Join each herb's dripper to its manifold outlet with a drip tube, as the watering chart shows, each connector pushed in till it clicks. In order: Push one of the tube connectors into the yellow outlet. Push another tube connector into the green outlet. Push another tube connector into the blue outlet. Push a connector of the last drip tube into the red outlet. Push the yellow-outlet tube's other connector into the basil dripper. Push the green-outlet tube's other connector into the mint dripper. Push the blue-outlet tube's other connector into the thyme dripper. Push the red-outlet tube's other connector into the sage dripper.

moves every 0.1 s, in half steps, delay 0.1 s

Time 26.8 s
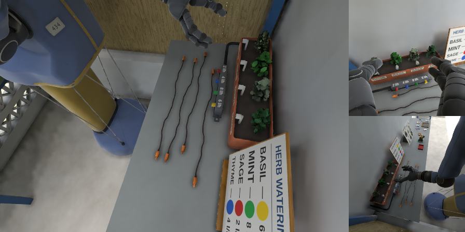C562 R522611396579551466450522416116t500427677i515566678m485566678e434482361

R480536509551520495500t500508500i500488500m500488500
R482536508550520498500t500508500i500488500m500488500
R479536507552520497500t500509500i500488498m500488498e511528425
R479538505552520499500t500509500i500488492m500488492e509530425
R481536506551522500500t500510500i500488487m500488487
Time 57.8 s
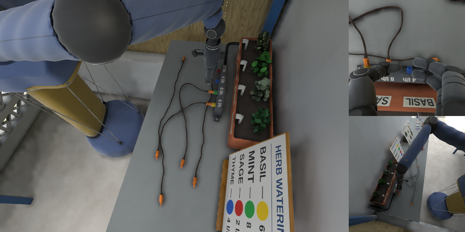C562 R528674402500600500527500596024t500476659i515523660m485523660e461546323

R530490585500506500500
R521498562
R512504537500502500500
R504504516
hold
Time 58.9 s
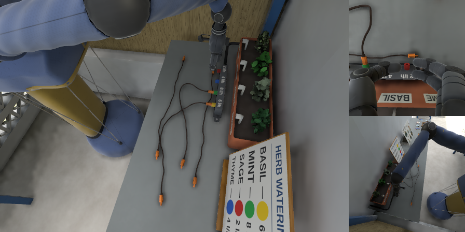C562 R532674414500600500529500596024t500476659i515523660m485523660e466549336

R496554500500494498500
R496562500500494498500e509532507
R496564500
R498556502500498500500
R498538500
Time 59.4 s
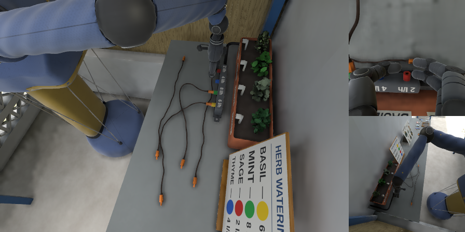C562 R531689414500600500526500597024t500476659i515523660m485523660e468558337

R496524502
R487510506
R473502509
R457500511
R447500514e497494490
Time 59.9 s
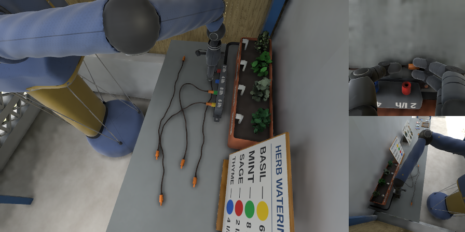C562 R528694415500600500525500597024t500476659i515523660m485523660e468560336

R442500517e497492492
R442500517e497496490
R453500514e497498490
R467498510500498500500
R483482506500488500500
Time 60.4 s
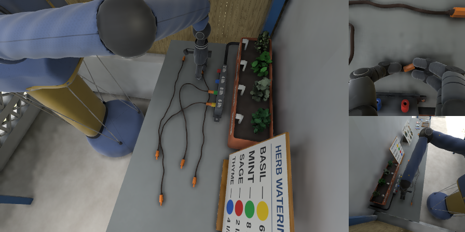C562 R514694419501600500525500597024t500476659i515523660m485523660e467558333

R494464503500476502500
R498458500498458502500
R500462500498442500500e493456513
R500472502500436500500e491454511
R502476500500434502500
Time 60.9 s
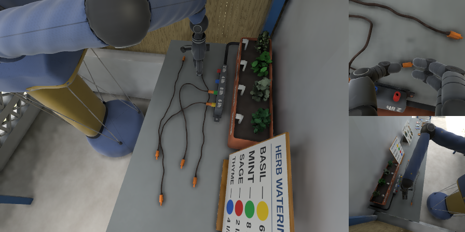C562 R513685419501600500489500599024t500476659i515523660m485523660e465548334

R500480500498436502500
R502482500498436500500
R500486500500434500500e494466517
R502486502500434500500e492464515
R500488500500436500500e494470517
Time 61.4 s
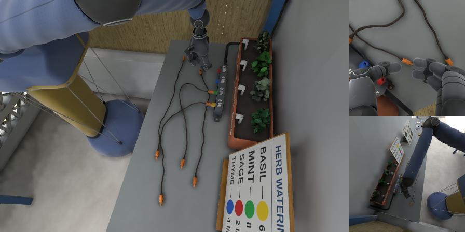C562 R514680418501600500428501569024t500476659i515523660m485523660e463538338

R500492500498436502500e494474517
R500494500498436500500e499492506
R500494502500436500500e499504494
R502494500500440500500
R500496502500446500500
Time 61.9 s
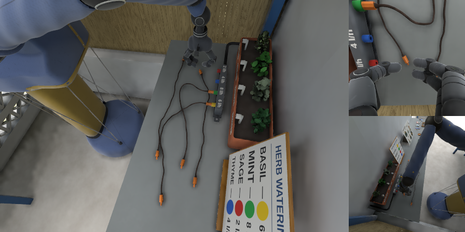C562 R514678418501600500402501522024t500476659i515523660m485523660e462534339

R498496502500460500500e500496504
R498500500500476500500
R500502500500490500500e504510498
Re502508498
hold
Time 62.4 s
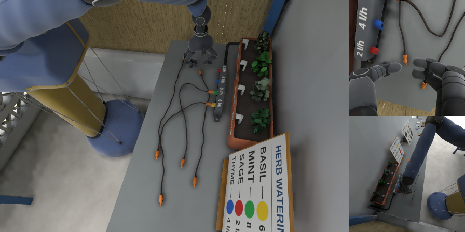C562 R515678418500600500400500495024t500476659i515523660m485523660e462534339

hold
R502514500498494500500
R504532498498486500500
R506550497500484500500e517554492
R507558495500486500500e520570485
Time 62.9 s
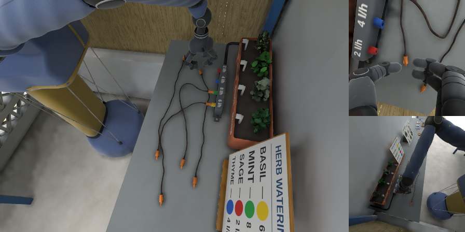C562 R515682417500600499401500489024t500476659i515523660m485523660e464539339

R503558494500490500500
R500544502500494500500t500504500i500496500m500496500
R498530504t500505500i500495500
R498518502i500495500m500496501
R498508500t500503500i500495500m500496500
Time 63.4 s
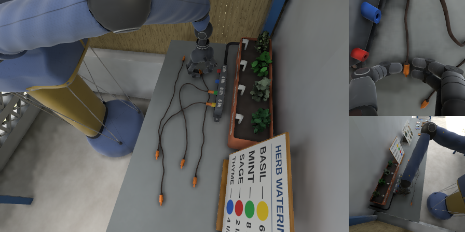C562 R516694417500600500402499483017t500480659i515519660m485520660e467549339

Rt500503500i500495500m500495500
Rt500503500i500495500m500495500
Rt500504500i500495500m500495500
Rt500504500i500495500m500495500
Rt500499500i500495500m500500499
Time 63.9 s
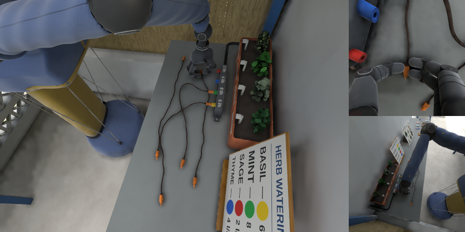C562 R516695416500600500402500483006t500484659i515512660m485514660e467549339

Ri500495499m500501499
Ri500494499
Rt500505498i500498498m500496499
Rt500509496i500496497m500493498
Rt500512494i500494495m500491496
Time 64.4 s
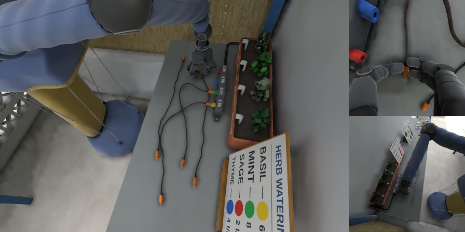C562 R516695416500600500402500483005t500483659i515509661m485514660e467549339

Ri500492495
Rm500491496
hold
R498498502
R496484502500502498500
R496464502501504494500
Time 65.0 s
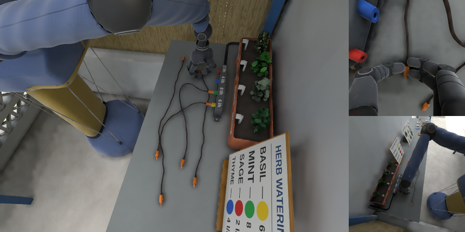C562 R516694416500600500401500483005t500484659i515509661m485514660e466548339

R492434501506512483500
R486416498509524473500e464444434
R481420494514532464500e461452424
R479434496519538459500e463472422
R479448494525542459500e465488424
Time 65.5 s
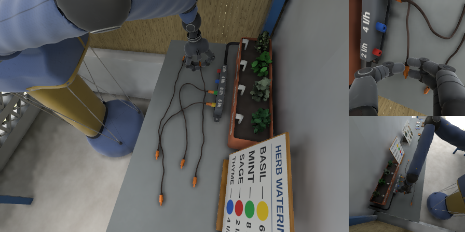C562 R513674415528596507404527508005t500484659i515509661m485513660e457537322

R477458495528542460500
R479464492532542464500
R481470492534544468500
R482478488537546473500
R484482488540546481500e489526461
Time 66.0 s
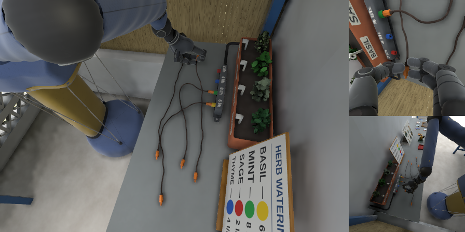C562 R510665413558580514426545551005t500484659i515509661m485514660e451540307

R488490485541546493500e490524465
R492498483541548503500e493526473
R498508482536548516500e493520479
R502514484533548526500e497514488
R508520483526546533500e502510498
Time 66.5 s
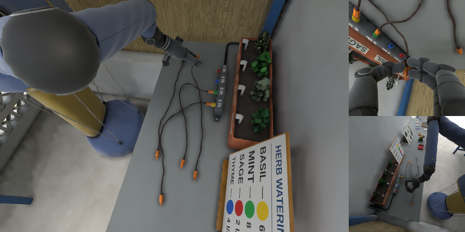C562 R508663408563577514459517590005t500484659i515509661m485513660e449545300

R512526482521544540500e504508504
R514532486513544545500
R519534488510544549500
R523540487504542550500
R529546487500540550500
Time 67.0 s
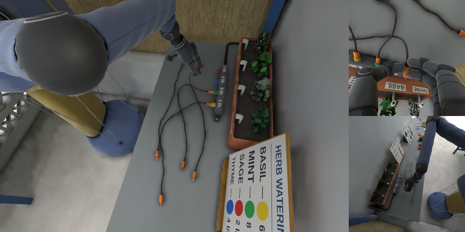C562 R512672403532594507499493600005t500484659i515509661m485513660e453549305

R537554486497534545500e539536560
R543556485494530537500
R535544490495518523500
R522530495497508508500
R512512497498502500500
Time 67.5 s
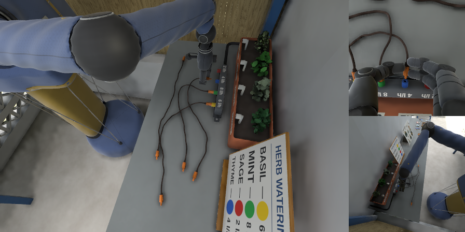C562 R520685399500600500526500597005t500484659i515509661m485513660e462558317

R502504500
hold
hold
hold
R500500502t500514491i500488493m500488494
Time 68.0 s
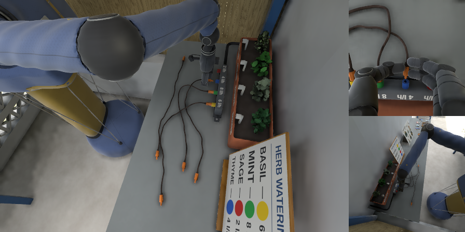C562 R521686399501600500526500597005t500484659i515509661m485513660e462558318

R504500502500496500500t500515491
R508500501m500487493
R508500499500498498500t500516490i500487492
R508502499
R508500499
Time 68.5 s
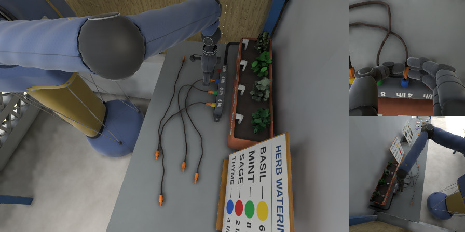C562 R524687399501600500524500597004t500485659i515510661m485514660e462558318

R510500501
R510500499
R510500499
R512498499
R514498498
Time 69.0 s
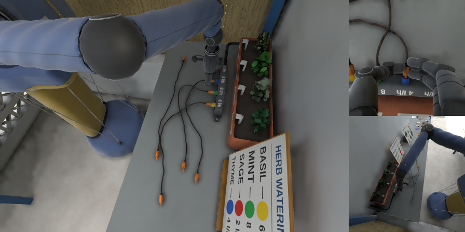C562 R525687398501600500524500597004t500485659i515509661m485514660e462559319

R514498498
R514498498
hold
hold
R500498502
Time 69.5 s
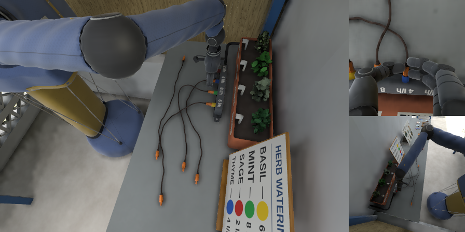C562 R527687398501600500524500597004t500485659i515509661m485513660e463559320

R496498502
R494498503
hold
hold
R496498504t500514491i500490493m500488494
R498500504t500505496i500499496m500496497
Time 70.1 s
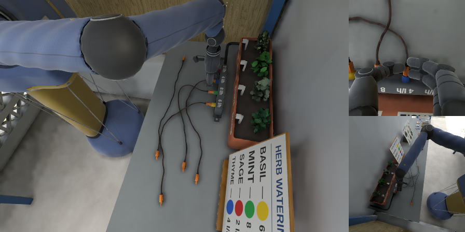C562 R527687398501600500524500597004t500485659i515509661m485513661e463559319

Rt500495500i500510499m500506499e500494504
R498498502t500491499i500512499m500509500
Rt500490500i500513501m500510501
Rt500494500i500507501m500506501
Rt500499500i500503500m500502500
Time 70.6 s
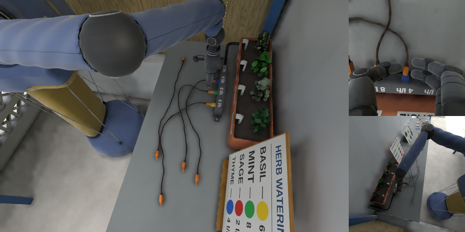C562 R527686398501600500524500597025t500475659i515522660m485523660e463558320

hold
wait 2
R493484505500498498500
R483464508501494494500
R470444518504484479500
R459436525506474463500
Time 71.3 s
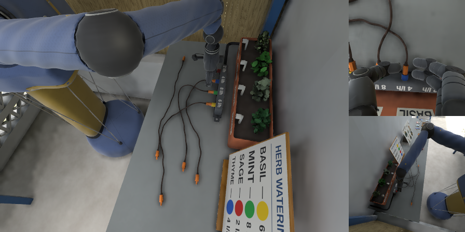C562 R525681399505600500521498598024t500476659i515523660m485523660e459553315

R455444531506464451500e456458431
R456460537504460447500
R457474543498458446500
R457482547494456448500
R456486552488454453500e500502498
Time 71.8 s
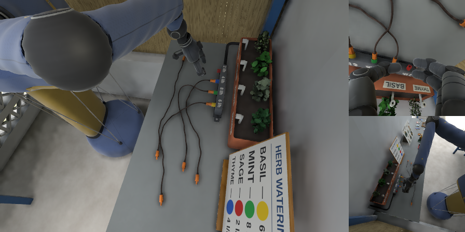C562 R514669409548587511484497599024t500476659i515523660m485523660e452547303

R452490558481452456500e510498517
R452494568474448469500e519492542
R454498572468448484500
R458500571464448498500
R464502567461452515500
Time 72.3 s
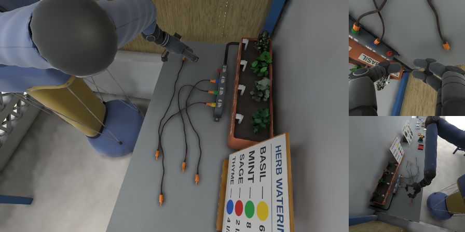C562 R503666426563575520443526578024t500476659i515523660m485523660e457542316

R469504560461454529500e514448583
R474508551460456537500e514456583
R479512543463458543500e516472583
R482516538467462548500e518486584
R486522536472464550500e521502588
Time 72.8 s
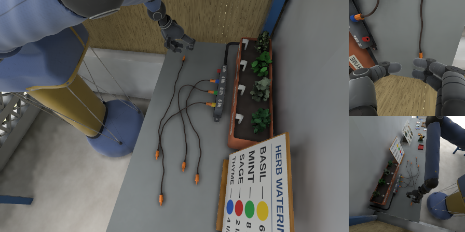C562 R494670440525596510407521532024t500476659i515523660m485523660e461533339

R488530532477470545500e522518586
R492534519486480532500e520524566
R495532511492492517500
R496520502497498506500
hold
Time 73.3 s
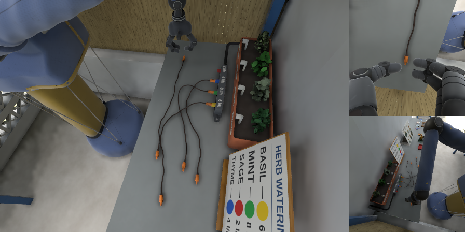C562 R492677445500600500401500515024t500476659i515523660m485523660e466537353

hold
R500516502500506500500
R502534502500512500500
R502552500500514498500
R502560500500512498500
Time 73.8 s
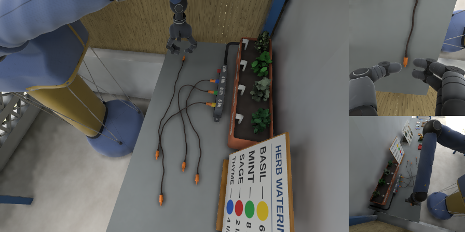C562 R492682445499600500402499520024t500476659i515523660m485523660e468543354

R500556500e511538509
R498546500500504498500t500505500i500496500m500496500
R498530500t500506500i500495500m500495500
R498518502i500495500m500495500
R500508502t500503500i500495500m500495500
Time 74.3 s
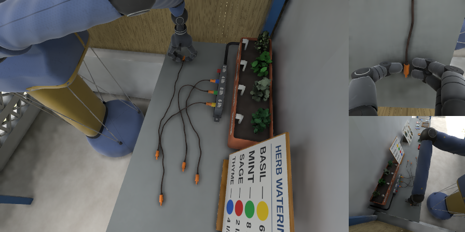C562 R493694445500600500403500525016t500481659i515519660m485519660e470550355

Rt500503500i500495500m500495500
Ri500495500m500495500
Rt500503500i500495500m500495500
Rt500499500i500495500m500500499
Ri500495500m500501499
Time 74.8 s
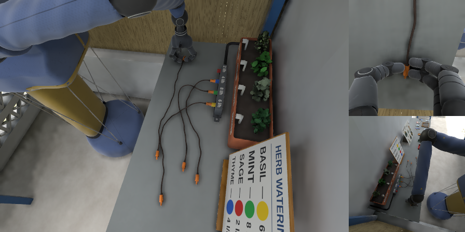C562 R493695445500600500403500525006t500484659i515512660m485514661e470551355

Ri500495500
Rt500505498i500499499m500496499
Rt500509496i500497497m500493498
Rt500511494i500495495m500491496
hold
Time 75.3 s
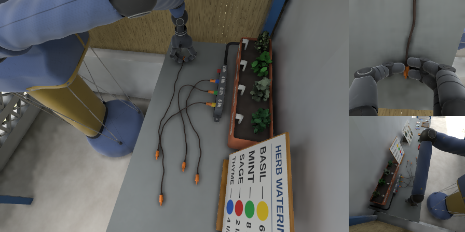C562 R493695445500600500403500525005t500484659i515510660m485514660e470550355

Ri500493496m500490496
hold
hold
R498482500
R498460500502504496500
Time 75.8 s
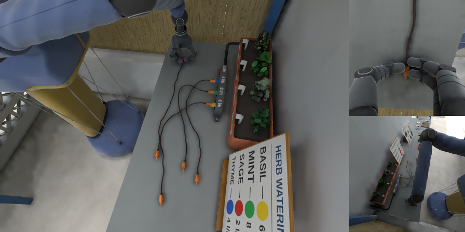C562 R493694445500600500403500525005t500484659i515510660m485514661e469550355

R502430496508512483500e481450458
R503414488515522470500
R506414483523530459500
R510430481529534454500
R514444478533538456500
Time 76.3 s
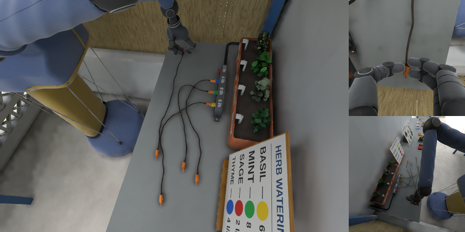C562 R495675442526596511412519544005t500484659i515510660m485514661e462538337

R515454476537540459500e479504424
R521464469540544465500e483518425
R526472467543546473500e486532429
R534486460543550487500e486538433
R537498457539552503500
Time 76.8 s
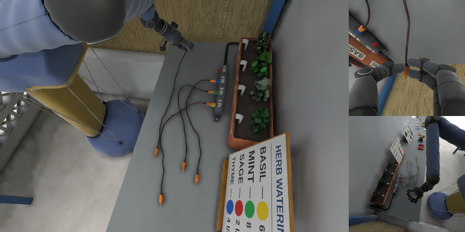C562 R502663434561576523446519582005t500484659i515510660m485514661e457542318

R539512459529550523500t500509495i500493495m500490494
R540524463521548538500
R537534469512546547500e507512505
R535540474504542554500e515512524
R534544478499540557500e525520545
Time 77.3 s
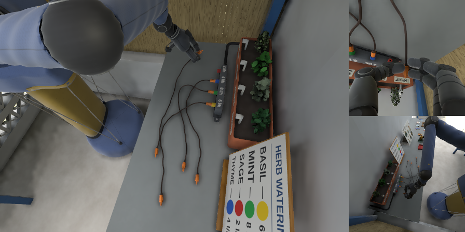C562 R513670422541591512492490599005t500484659i515510660m485513660e458548314

R536550480492536555500e534530562
R542558483490532552500e539544576
R545560485489526544500e538546582
R537548490491516527500
R525532493495508511500
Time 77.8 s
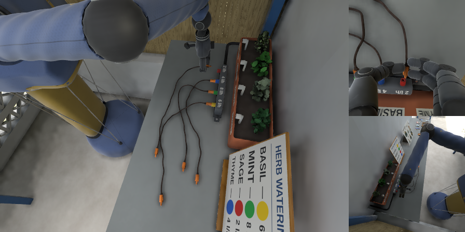C562 R522684417503600501521498598005t500484659i515510660m485513660e466558331

R512516497
hold
hold
hold
Rt500511494i500492494m500488493
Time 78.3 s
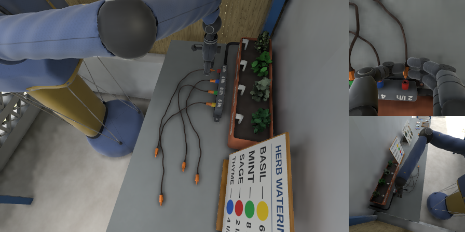C562 R525687416500600500523500597005t500484659i515510660m485514660e467559333

R502500502500498498500t500513493i500490494m500486492
R506500499500496498500
R510498499t500514492i500489493
R510498499
R510500501
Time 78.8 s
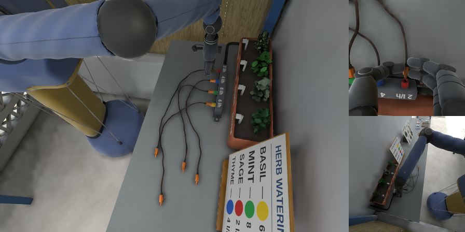C562 R527686416501600500521500598005t500484659i515510660m485513660e467559333

R508500501
R508500499
R510500499
R512500499
R512500499
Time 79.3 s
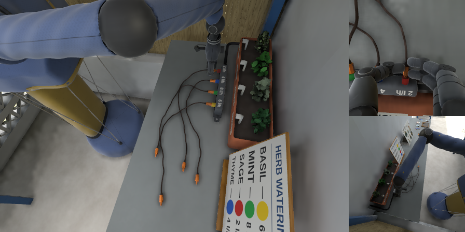C562 R529686415501600500521500598005t500484659i515510660m485513660e468560334

R512500499
R514500498
R514500498
hold
hold
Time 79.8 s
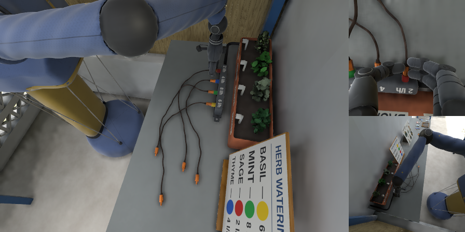C562 R531687415501600500521500598005t500484659i515510660m485513660e468560335

R502500502
R496500502
R494500503
hold
hold
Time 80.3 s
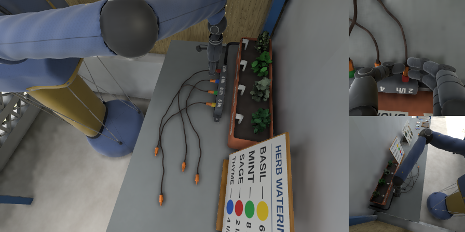C562 R531687415501600500521500598005t500484659i515510660m485513660e468560334

Rt500507497i500494497m500492496
R496500502t500500499i500499500m500499500
Rt500498500i500502500m500501500
Rt500497500i500503500m500503500
R498500502t500496500i500505500m500505500
Rt500493500i500511500m500508500
Ri500510500
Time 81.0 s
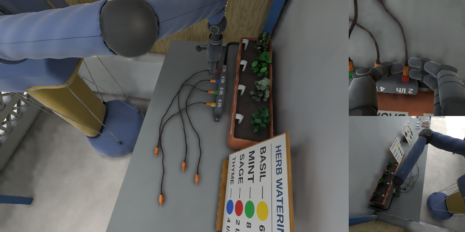C562 R531686415501600500521500598015t500479659i515515661m485518660e468560334

hold
hold
hold
hold
Ri500500499
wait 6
R490484501500500498500
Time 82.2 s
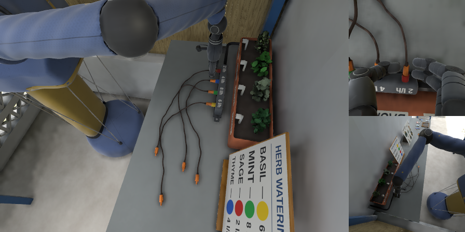C562 R531686415501600500521500598024t500475659i515522660m485522660e468560335

R481464494499502494500e487468475
R465446474502510480500
R448440450504518467500
R437448429505524459500
R438464417507526459500e434478371
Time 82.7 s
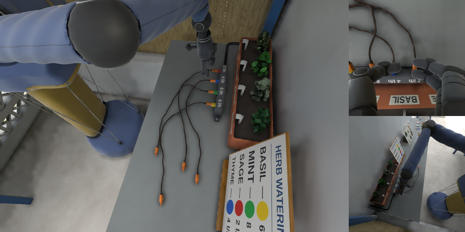C562 R521674404524597500532492594024t500475659i515522660m485522660e458550313

R439474411509526459500e431488377
R440480404509526461500e430500385
R442486398510528465500e429508392
R443490394509526471500e428516398
R447494391507526475500e426516406
